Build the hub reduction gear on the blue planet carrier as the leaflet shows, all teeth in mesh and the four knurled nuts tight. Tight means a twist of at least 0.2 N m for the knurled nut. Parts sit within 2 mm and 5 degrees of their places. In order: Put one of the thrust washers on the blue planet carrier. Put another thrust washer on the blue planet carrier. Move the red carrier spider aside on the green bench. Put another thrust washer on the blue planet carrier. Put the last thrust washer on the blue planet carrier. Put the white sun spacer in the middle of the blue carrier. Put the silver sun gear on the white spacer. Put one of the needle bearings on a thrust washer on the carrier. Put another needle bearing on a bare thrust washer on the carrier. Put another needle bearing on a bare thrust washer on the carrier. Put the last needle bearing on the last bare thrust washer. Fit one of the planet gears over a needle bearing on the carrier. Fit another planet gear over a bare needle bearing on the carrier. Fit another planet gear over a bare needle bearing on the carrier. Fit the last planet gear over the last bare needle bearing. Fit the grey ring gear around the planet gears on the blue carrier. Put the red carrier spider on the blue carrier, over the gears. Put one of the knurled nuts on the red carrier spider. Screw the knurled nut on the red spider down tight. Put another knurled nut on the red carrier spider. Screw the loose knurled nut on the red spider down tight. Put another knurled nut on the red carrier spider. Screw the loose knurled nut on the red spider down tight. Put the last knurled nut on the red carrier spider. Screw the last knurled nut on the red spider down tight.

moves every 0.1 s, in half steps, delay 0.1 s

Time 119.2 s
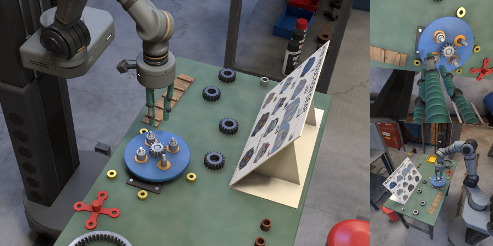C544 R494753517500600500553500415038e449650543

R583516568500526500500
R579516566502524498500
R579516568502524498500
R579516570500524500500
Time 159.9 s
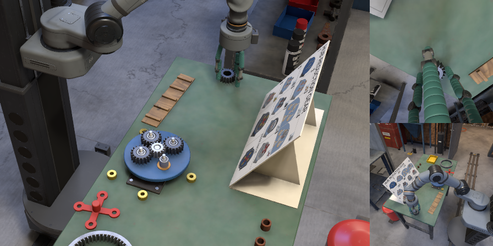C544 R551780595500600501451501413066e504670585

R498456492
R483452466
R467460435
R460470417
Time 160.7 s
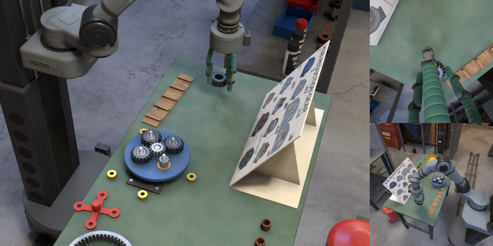C544 R540767571501600500451501413065e489660569

R458482411
R458484409e459492445
R456484409500498502500
R456484407
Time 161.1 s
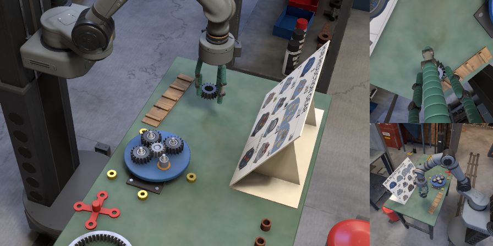C544 R532764554501600500451500413065e483658560

R458482405
R460482405
R460482407
R458482407498500500500
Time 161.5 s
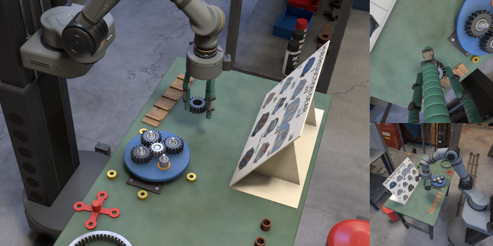C544 R522760531500600501452500412065e473656547

R458482411
R458484411
R458486411
R458484409500498500500
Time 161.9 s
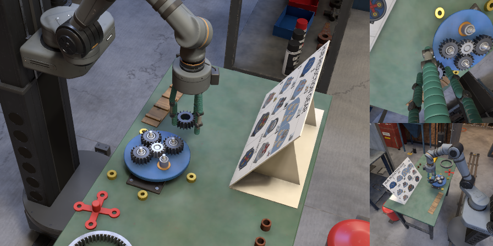C544 R514757514500600500452500412065e468657540

R458484409
R458494411
R462508417
R473526443
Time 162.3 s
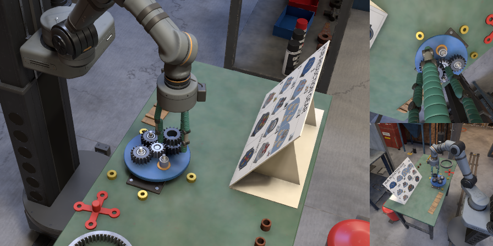C544 R505754494500600501453501412065e464659530

R487538472
R496528494
hold
hold
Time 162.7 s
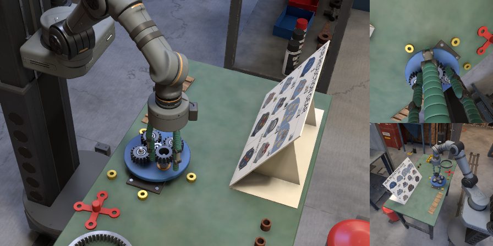C544 R501761485500600500453500412065e463663524

hold
R500508502502498500500
R500518502
R498524502500498500500
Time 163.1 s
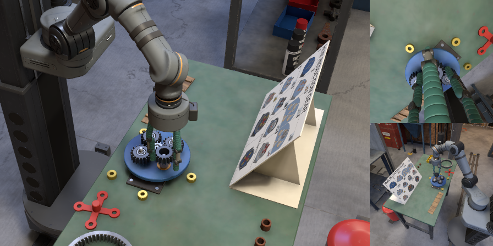C544 R501762486501600500454500411065e464663524

R498524500500496500500
R498522502
R498518502
hold
